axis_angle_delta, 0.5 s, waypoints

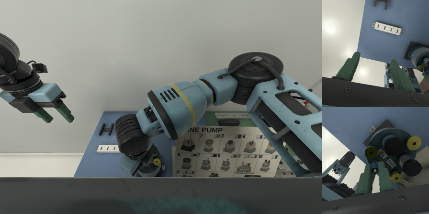R 238 70 176, 0 1 -100, 86 -50 0, 13. L 328 330 329, 0 0 -100, 2 -100 0, 60. Base. Head 0 46. Camera 94 -1 622, 70 0 -72, 0 -100 0

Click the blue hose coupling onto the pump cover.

right position: 0.1 0.0 -0.4; rotation: -0.98 0.13 -0.18 0.1; gripper: 0.0
left position: 0.0 0.0 0.0
base: 0.0 0.0 0.0
